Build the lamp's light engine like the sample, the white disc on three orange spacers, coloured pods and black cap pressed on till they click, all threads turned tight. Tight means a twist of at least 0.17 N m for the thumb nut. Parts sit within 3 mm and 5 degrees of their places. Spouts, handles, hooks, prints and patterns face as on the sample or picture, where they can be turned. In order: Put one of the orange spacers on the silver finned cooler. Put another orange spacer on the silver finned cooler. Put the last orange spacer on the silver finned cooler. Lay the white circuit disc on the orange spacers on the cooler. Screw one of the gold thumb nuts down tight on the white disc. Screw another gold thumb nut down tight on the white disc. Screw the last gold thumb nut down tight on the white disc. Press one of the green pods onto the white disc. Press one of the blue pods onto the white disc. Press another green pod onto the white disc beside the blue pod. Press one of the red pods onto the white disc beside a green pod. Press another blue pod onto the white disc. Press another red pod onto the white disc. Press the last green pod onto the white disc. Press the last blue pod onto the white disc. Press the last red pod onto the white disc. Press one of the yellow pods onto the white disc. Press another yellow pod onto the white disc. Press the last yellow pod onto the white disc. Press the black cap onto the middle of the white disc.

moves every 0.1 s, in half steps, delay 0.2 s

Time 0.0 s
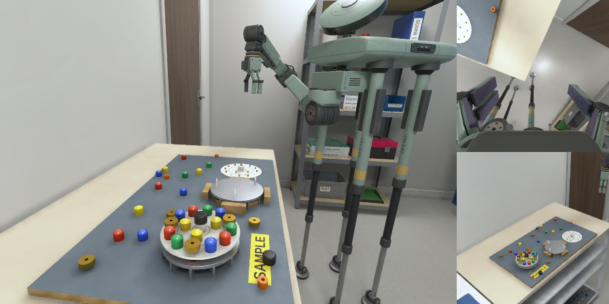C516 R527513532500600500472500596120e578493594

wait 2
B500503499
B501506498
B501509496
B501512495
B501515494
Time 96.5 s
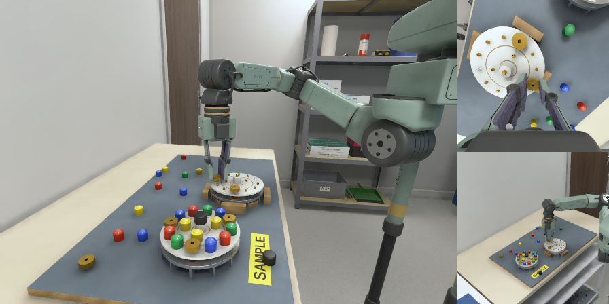C516 R495558399500600500401500484022e559501462

R500502500500584500500
R500502500500550500500
hold
R500502500500502500500
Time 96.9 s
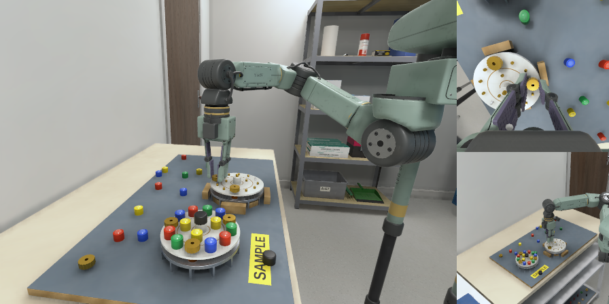C516 R495558399500600500410500543022e561497461

hold
R500502500500500500510
R500502500500498500509
hold
hold
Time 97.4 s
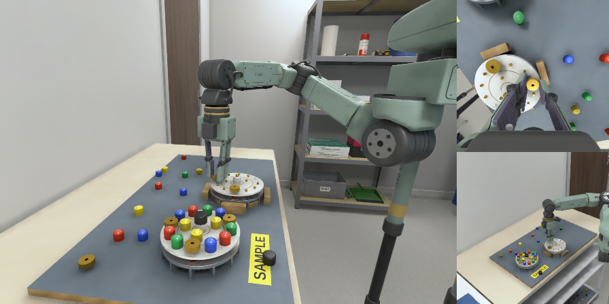C516 R495558399500600500411500545023e561497461

hold
hold
R500500500500466500500
R500500500501430502500e491530509
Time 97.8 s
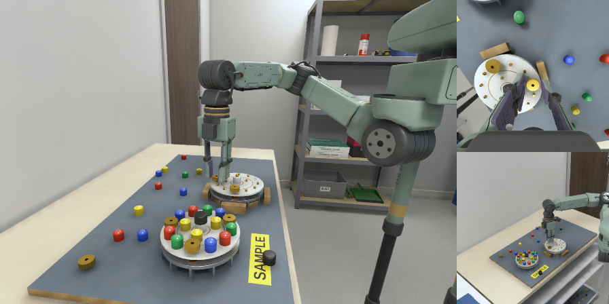C516 R495558399500600500410500544031e561497461

R499500498501404502500
R500500500500392500500
R500500500500384500500
R500500500500382500500e485542505
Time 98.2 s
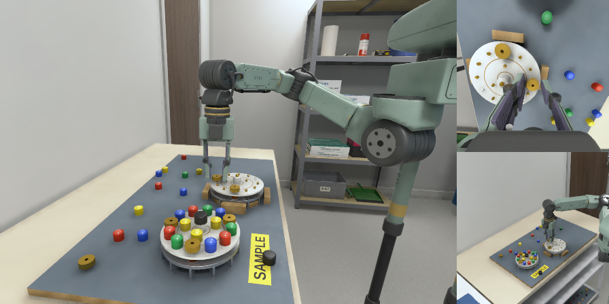C516 R495558399500600500402500481031e558504463

R500500500500382500500
R500500500500384500500
R500500500500384500500e497500497
R500500500500382500500
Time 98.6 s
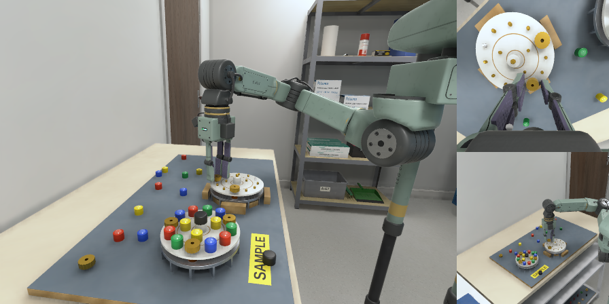C516 R495558399500600499451500413031e556512464

R500500500501382502500e502494499
R500500500500380500500e499496498
R500498500500384500500
R500500500500382500500e502494499
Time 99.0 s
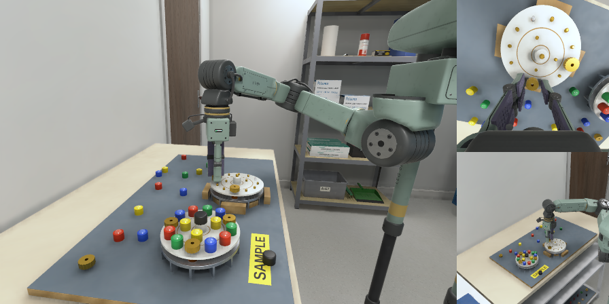C516 R495558399500600500535500406031e556511464

R500502500500382500500
R500500500500382500500e503496501
R500500500500384500500e503496501
R499498503500384500500
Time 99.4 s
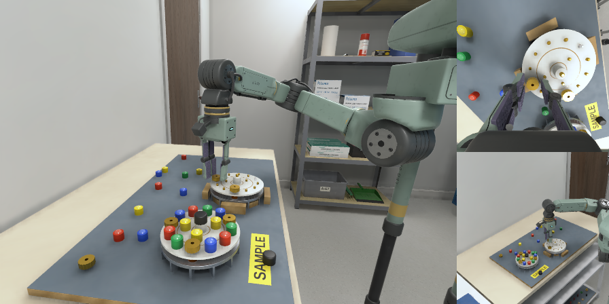C516 R495558399500600500594500467031e556512464

R500500500500384500500e500500500
R499500498500382500500e499496498
R500500500500384500500e499496498
R500500500500384500500e503496501
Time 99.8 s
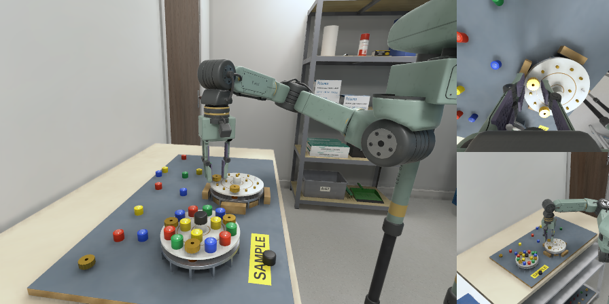C516 R495558399500600500586500550031e556511464

R501500502500382500500
R500500500500382500500e502494499
R499500498500382500500
R500498500500386500500e496514502
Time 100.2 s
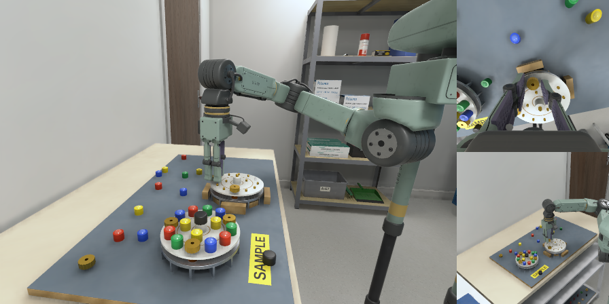C516 R495558399500600500518500598031e556511464

R500500500500396500500
R500500500500416500500
R500500500500450500500
hold
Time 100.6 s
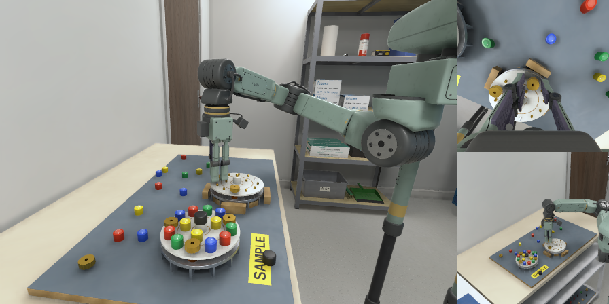C516 R495558399500600500446500584031e555515464

hold
R500500500500500500500
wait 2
R500500500500500500469
hold
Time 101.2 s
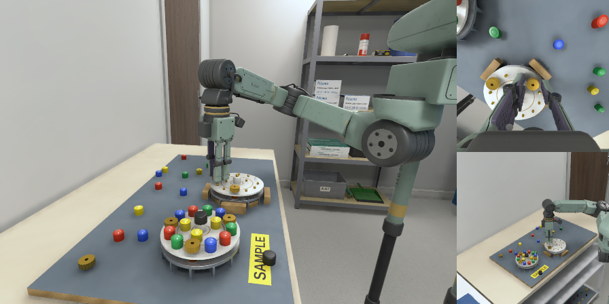C516 R495558399500600500439500579031e554516464

hold
hold
hold
hold
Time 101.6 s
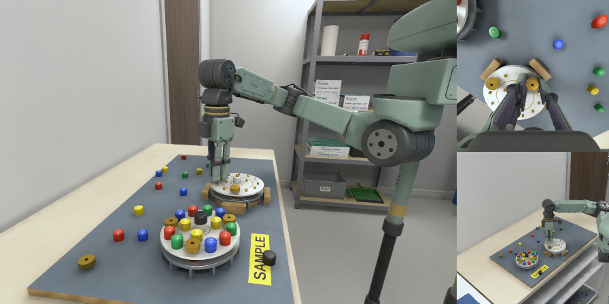C516 R495558399500600500439500579022e554516464

hold
hold
R500500500500534500500
R502500499500570500500
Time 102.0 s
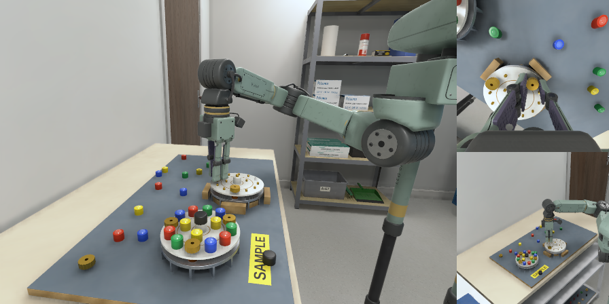C516 R495558399500600500439500579022e554516464

R502500499500596500500
R502500499500610500500
R500500500500618500500
R500500500500618500500
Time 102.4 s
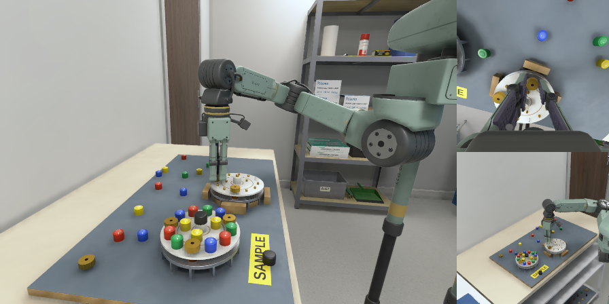C516 R495558399500600500499500600022e556511464

R502500499500618500500e515456494
R501500497500618500500
R499500498500618500500e508472494
R499500498500616500500e501492497
